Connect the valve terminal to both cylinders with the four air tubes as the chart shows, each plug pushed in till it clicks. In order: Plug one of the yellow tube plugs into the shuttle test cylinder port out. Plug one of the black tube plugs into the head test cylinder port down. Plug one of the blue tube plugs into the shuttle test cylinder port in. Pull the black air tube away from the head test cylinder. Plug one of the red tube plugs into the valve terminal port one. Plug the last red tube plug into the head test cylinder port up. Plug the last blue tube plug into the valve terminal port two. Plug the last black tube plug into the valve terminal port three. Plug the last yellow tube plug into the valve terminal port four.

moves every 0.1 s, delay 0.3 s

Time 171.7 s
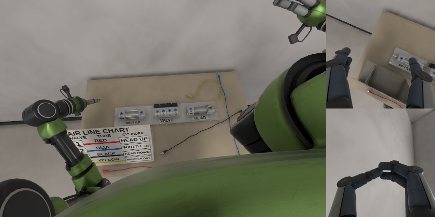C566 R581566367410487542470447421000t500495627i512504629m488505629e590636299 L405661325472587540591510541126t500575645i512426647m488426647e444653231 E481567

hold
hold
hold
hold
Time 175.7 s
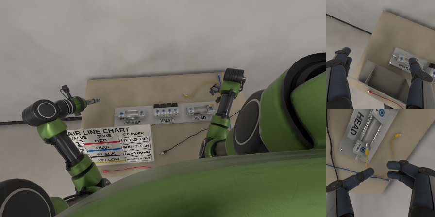C566 R579703357482594529437466570025t500478630i512521630m488520631e551653272 L405661325473587540591510541126t500575645i512426647m488426647e444653231 E481567

R499516497493504497500
hold
hold
hold
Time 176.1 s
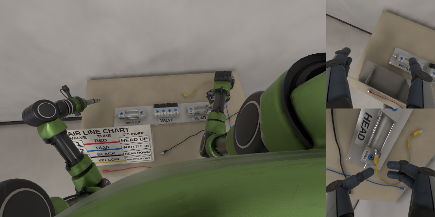C566 R578715355490598516442481579025t500478630i512521630m488520631e552652277 L405661325473587540591510541126t500575645i512426647m488426647e444653231 E481567

R500500499
hold
R500502499
R501510499501499501500
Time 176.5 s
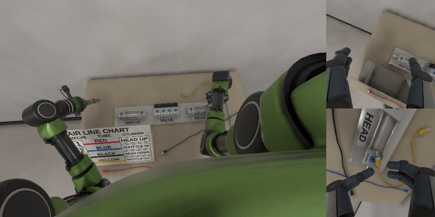C566 R578716355491599514443483581025t500478630i512521630m488520631e552652278 L405661325473587540591510541126t500575645i512426647m488426647e444653231 E481567

R501519499
R501523499
R500522499500499500500
R500517499
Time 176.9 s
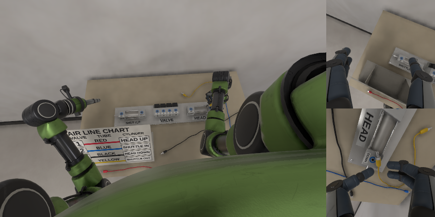C566 R578717355490599514443483580025t500478630i512521630m488520631e552652278 L405661325473587540591510541126t500575645i512426647m488426647e444653231 E481567

R500512499t500504500i500496500m500496500
R500507499t500503499i500498500m500498500
R500504499t500504500i500496500m500496500
R500503499t500504500i500495500m500495500
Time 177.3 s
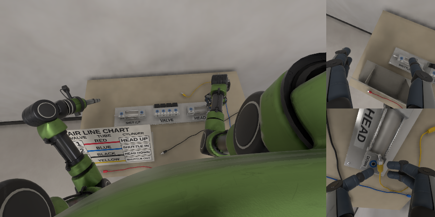C566 R578724355490599514442483580025t500478630i512521630m488520631e553652278 L405661325473587540591510541126t500575645i512426647m488426647e444653231 E481567

Rt500504501
Rt500504501i500495500m500495500
Rt500497501i500495500m500495500
Ri500499500m500495500
